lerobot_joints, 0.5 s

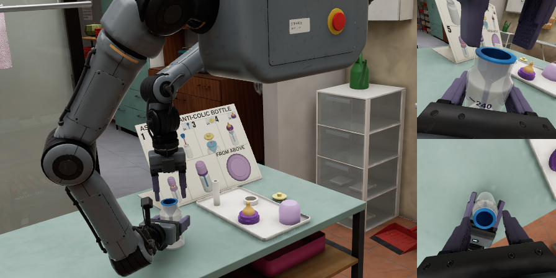R joints 78 -9 -118 82 -62 -9 28, 354 82 153, 1 0 -100, -44 -90 0, 60. L joints 29 30 -119 64 59 18 -119, 365 71 67, 57 -81 -14, -82 -58 0, 65. Torso joints 657. Base. Camera -696 661 654, 79 -54 -28, -58 -81 -6
{"right_j1.pos": 77.7, "right_j2.pos": -8.7, "right_j3.pos": -118.5, "right_j4.pos": 81.9, "right_j5.pos": -62.3, "right_j6.pos": -8.8, "right_j7.pos": 27.8, "right_grip.pos": 64, "left_j1.pos": 28.9, "left_j2.pos": 29.8, "left_j3.pos": -119.2, "left_j4.pos": 63.7, "left_j5.pos": 59.0, "left_j6.pos": 17.8, "left_j7.pos": -118.8, "left_grip.pos": 69, "t1.pos": 656.7, "forward.pos": 0.0, "left.pos": 0.0, "turn_left.pos": 0.0}

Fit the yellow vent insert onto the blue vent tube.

{"right_j1.pos": 82.3, "right_j2.pos": 8.9, "right_j3.pos": -120.4, "right_j4.pos": 99.3, "right_j5.pos": -59.8, "right_j6.pos": -12.3, "right_j7.pos": 25.3, "right_grip.pos": 55, "left_j1.pos": 29.1, "left_j2.pos": 30.0, "left_j3.pos": -119.3, "left_j4.pos": 64.1, "left_j5.pos": 59.0, "left_j6.pos": 17.6, "left_j7.pos": -118.9, "left_grip.pos": 59, "t1.pos": 655.7, "forward.pos": 0.0, "left.pos": 0.0, "turn_left.pos": 0.0}
